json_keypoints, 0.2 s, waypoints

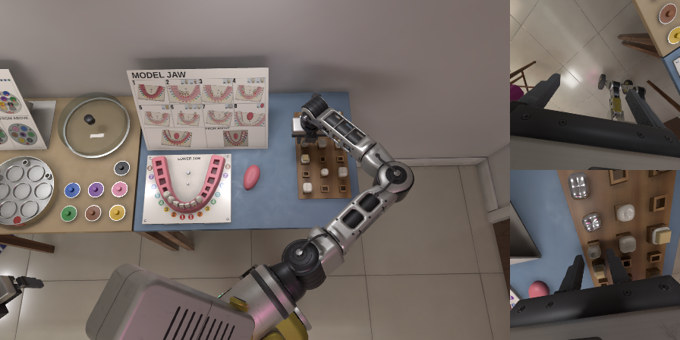R 353 -522 68, 0 0 -100, -60 -80 0, 38. L 414 375 259, 0 0 -100, 0 -100 0, 110. Base. Camera 60 -99 1207, 26 -19 -95, -61 -79 -1
{"right": {"points": [352.8, -522.5, 188.0, 370.0, -499.1, 68.0, 335.3, -545.8, 68.1]}, "left": {"points": [413.6, 375.2, 379.1, 413.6, 310.2, 259.1, 413.6, 440.2, 259.1]}, "base": [0.0, 0.0, 0.000]}

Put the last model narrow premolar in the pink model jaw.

{"right": {"points": [353.4, -521.6, 172.0, 370.6, -498.3, 52.0, 336.0, -545.0, 52.1]}, "base": [-0.2, 0.0, 0.000]}
